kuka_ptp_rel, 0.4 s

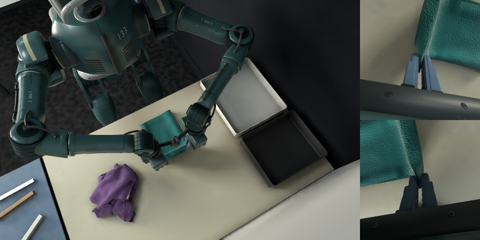R joints 104 16 -112 89 -74 62 -22, 479 -3 867, 4 17 -98, 100 -1 4, 8. L joints 92 38 -96 99 93 -75 -29, 478 114 866, 4 -18 -98, -100 0 -4, 8. Torso joints 318. Base. Camera 747 -44 1807, -36 17 -92, 47 88 -2

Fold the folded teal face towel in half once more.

R: PTP_REL {A1 5.92, A2 1.93, A3 -1.28, A4 10.65, A5 1.37, A6 -1.64, A7 7.21}
R: GRIP(6.0)
L: PTP_REL {A1 2.65, A2 4.26, A3 0.76, A4 10.91, A5 0.86, A6 -1.42, A7 6.77}
L: GRIP(6.0)
SET_torso({t1 -1.4})
